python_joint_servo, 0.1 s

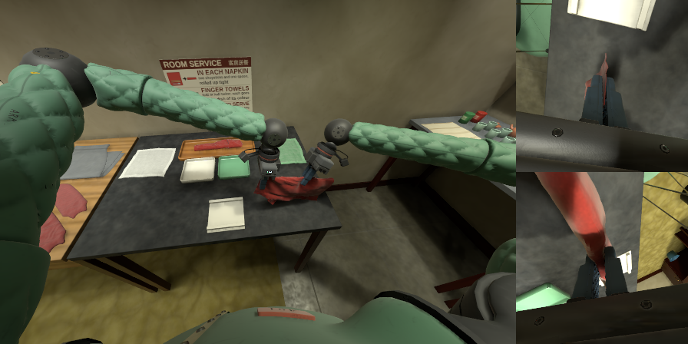R joints 71 69 -82 126 108 -71 -34, 548 -238 934, -24 49 -84, -96 1 28, 9. L joints 100 17 -109 117 100 -80 5, 543 -78 938, -14 16 -98, 99 -1 -14, 2. Torso joints 673. Base. Head -7 46. Camera 142 -14 1433, 69 -8 -72, -12 -99 0
right.servo_j([1.239, 1.203, -1.424, 2.206, 1.882, -1.232, -0.592])
right.gripper.move(0.009)
left.servo_j([1.744, 0.298, -1.897, 2.042, 1.748, -1.393, 0.083])
left.gripper.move(0.002)
torso.move(0.673)
base.move(0.000, 0.000, 0.000)
head.move(-0.122, 0.800)

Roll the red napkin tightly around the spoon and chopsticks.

right.servo_j([1.226, 1.193, -1.440, 2.202, 1.859, -1.251, -0.581])
right.gripper.move(0.005)
left.servo_j([1.702, 0.310, -1.901, 2.043, 1.723, -1.353, 0.082])
left.gripper.move(0.003)
head.move(-0.123, 0.800)
